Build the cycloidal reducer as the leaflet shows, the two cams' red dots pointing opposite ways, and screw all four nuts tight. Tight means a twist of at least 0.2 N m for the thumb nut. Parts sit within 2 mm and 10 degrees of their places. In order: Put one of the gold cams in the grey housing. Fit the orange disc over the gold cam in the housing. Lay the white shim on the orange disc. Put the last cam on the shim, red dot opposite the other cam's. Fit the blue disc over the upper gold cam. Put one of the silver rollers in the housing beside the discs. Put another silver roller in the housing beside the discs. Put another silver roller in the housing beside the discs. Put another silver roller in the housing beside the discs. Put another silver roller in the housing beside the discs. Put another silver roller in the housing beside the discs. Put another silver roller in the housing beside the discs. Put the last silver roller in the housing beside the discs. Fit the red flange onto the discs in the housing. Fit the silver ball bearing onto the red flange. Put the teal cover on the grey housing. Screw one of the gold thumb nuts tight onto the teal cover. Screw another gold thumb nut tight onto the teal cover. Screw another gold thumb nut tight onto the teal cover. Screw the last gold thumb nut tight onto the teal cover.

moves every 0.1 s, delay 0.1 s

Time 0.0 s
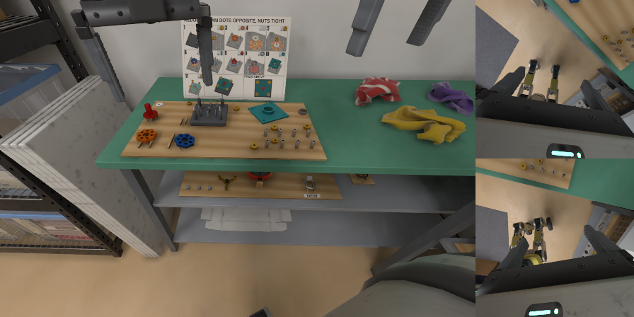C545 R554522326500600500592500540110e607492284 L476533316500600500592500540110e424497270 E477545

hold
B504500498
B513500492
B525500483
B538499475
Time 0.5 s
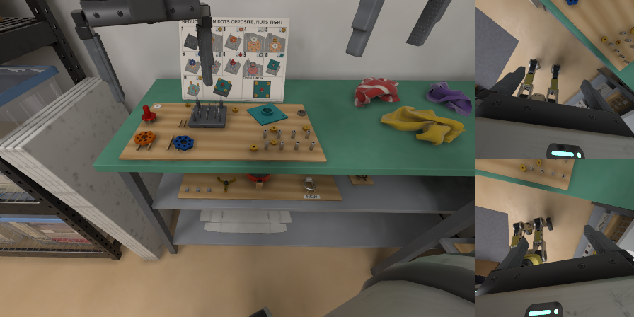C544 R553522328500600500592500539110e606492286 L476532319500600500592500539110e424497273 E477545

L500501502 B549498468
B557498463
R501501501 B562498459
B565498457
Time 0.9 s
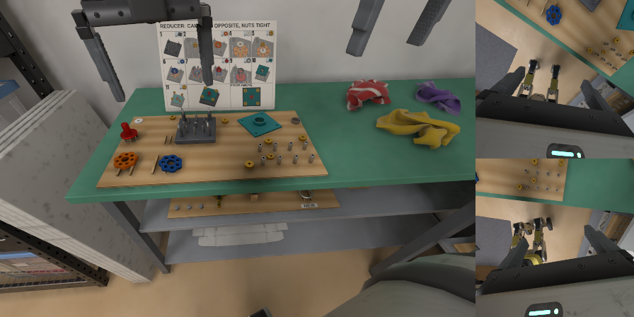C545 R553525324500600500592500539110e606495283 L476536315500600500592500539110e423500270 E477545

B565497457
B562497459
B556498463
B548499468
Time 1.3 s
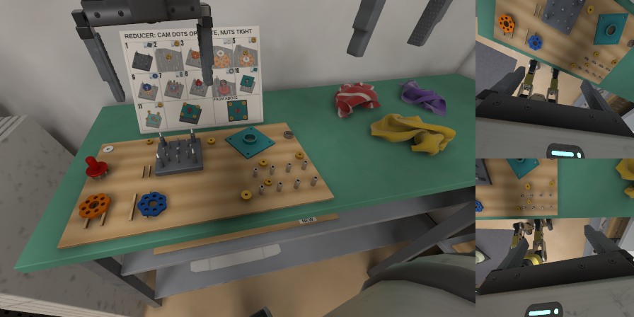C546 R554524327500600500592500539110e607494283 L477535319500600500592500539110e425499269 E477545

B538499475
R500499499 B526499482
R500499499 B513500491
L500499498
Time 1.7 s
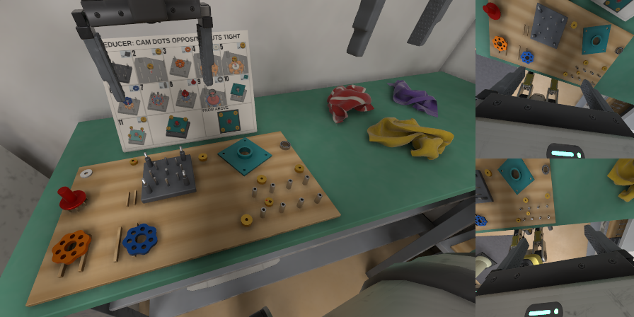C545 R550522327500600500592500540110e604492285 L473533317500600500592500540110e421497270 E477545

hold
hold
hold
hold
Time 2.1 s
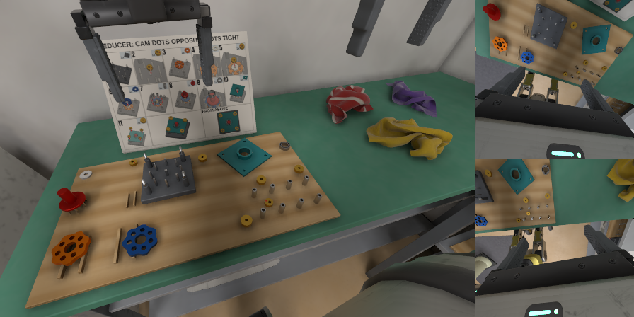C545 R550522327500600500592500540110e603492286 L473533317500600500592500540110e421497271 E477545

hold
hold
E510506
E532521
E557538
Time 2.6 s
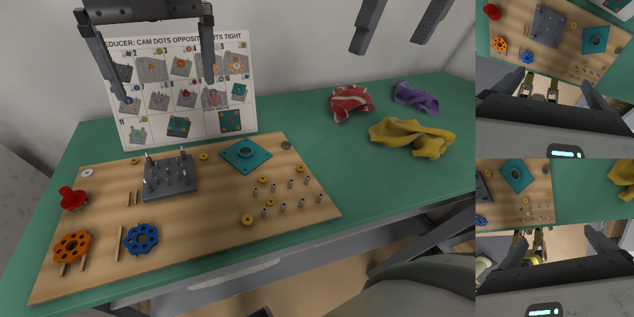C545 R551522327500600500592500540110e604491285 L473532317500600500592500540110e421497271 E478545

E568545
E556537
hold
hold
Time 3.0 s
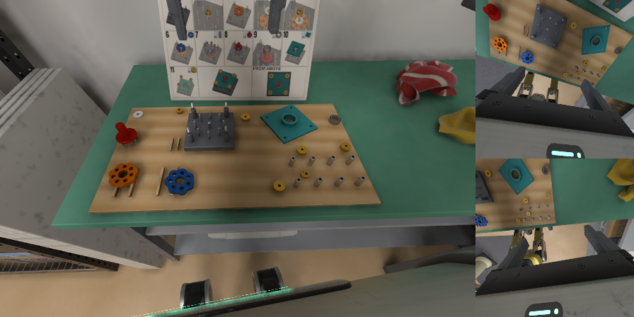C554 R578519310500600500599500516110e619489256 L500530320500600500599500516110e438494288 E492555

hold
hold
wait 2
L500501500500500500460
L497505503500500500460
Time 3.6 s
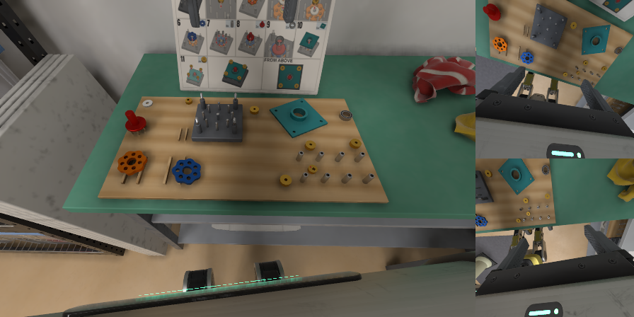C556 R578518308500600500599500512110e617488253 L501529321500600500599500512110e438493292 E494556

L493510508500500500460
L487520515500500500460
L481529521500500500464
L477535525
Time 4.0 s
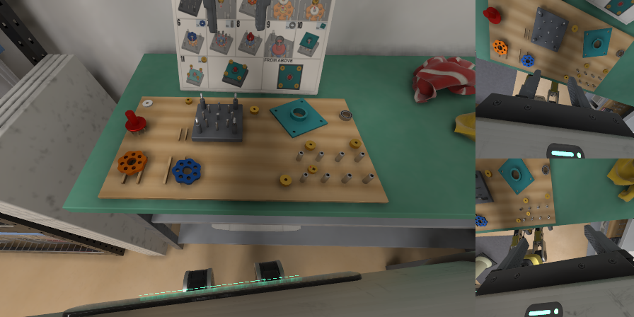C556 R578518308500600500599500512110e617488253 L498533324500600500599500512038e436495293 E494556

L475538527
L475539528
L475539528e488518503
L475539528
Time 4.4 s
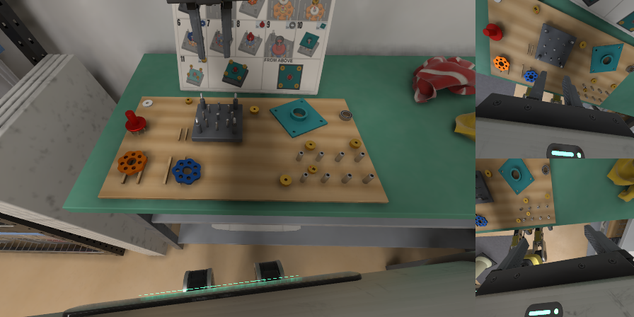C556 R578518308500600500599500512110e617488253 L488549336500600500599500512032e429505296 E494556

L474539528
L474539528
L475539528
L476539527
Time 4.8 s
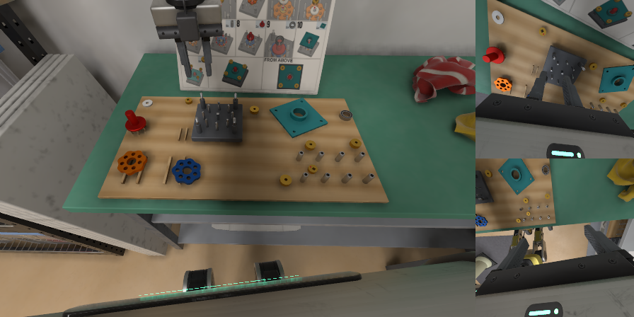C556 R578517308500600500599500512110e617488253 L477566347500600500599500512032e426514297 E494556

L476538526
L479536523
L484533518
L491524510
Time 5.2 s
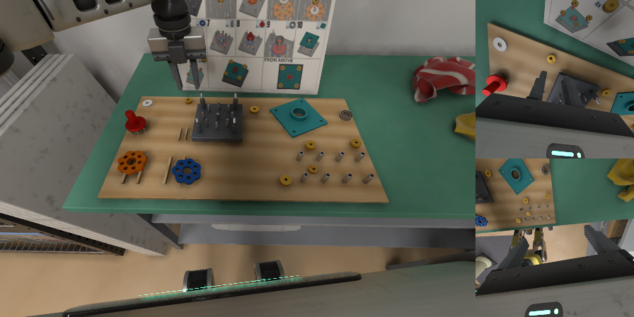C556 R578517308500600500599500512110e617488253 L467582358500600500599500512032e427524298 E494556

L497514505
L499506502
Le500498501
hold
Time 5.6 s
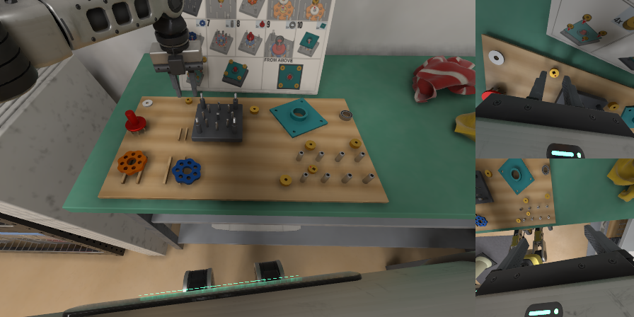C556 R578517308500600500599500512110e617488253 L464589361500600500599500512032e429528299 E494556

hold
hold
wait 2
L500504500
L499508500500501500500
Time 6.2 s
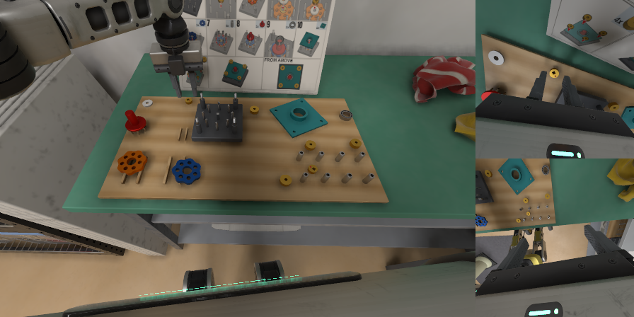C556 R578517308500600500599500512110e617488253 L464589361500600500599500512032e429527299 E494556

L499509500
L499507500
L500506500
L500507500
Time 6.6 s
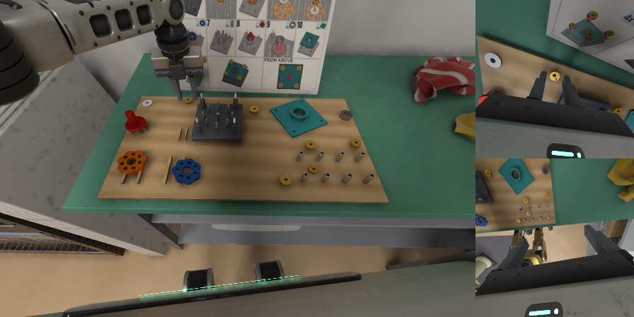C556 R578517308500600500599500512110e617488253 L464592361500600500599500511032e429529299 E494556

L500506500
L500504500
L500502500
hold
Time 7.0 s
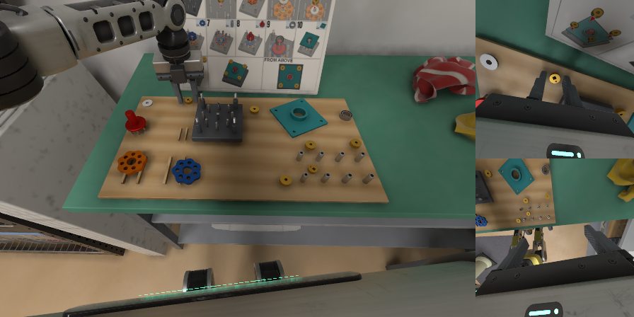C556 R578517308500600500599500512110e617488253 L464595361500600500599500511032e429530299 E494556

L500500500500500500468
hold
hold
hold
